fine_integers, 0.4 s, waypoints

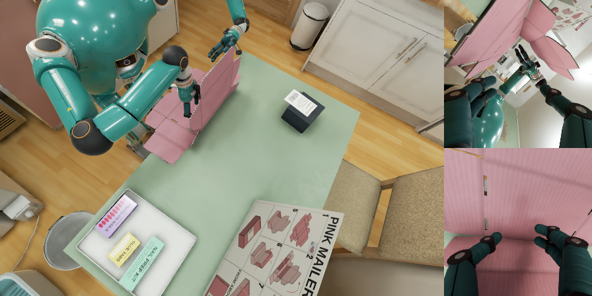R 486 -38 53, 21 11 -97, -28 96 5, 54, tips 0 -36 145, 12 35 146, -12 35 146. L 412 235 85, 8 -100 2, 66 6 75, 72, tips 0 46 145, 12 -43 146, -12 -44 147. Base. Camera 764 -423 717, -15 41 -90, 84 53 10
48615,-3819,5255,-4089,28875,1241,5365,0,-3562,14526,1151,3536,14639,-1152,3490,14625,41239,23475,8495,14508,6182,-5111,7209,0,4571,14550,1151,-4339,14644,-1152,-4358,14659,0,0,0

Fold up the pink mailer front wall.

48636,-3843,5219,-4121,28864,1263,5455,0,-3619,14500,1151,3526,14650,-1151,3634,14645,36902,23078,5785,15311,1435,-705,7492,0,4664,14466,1152,-4527,14643,-1152,-4584,14659,7,3,1
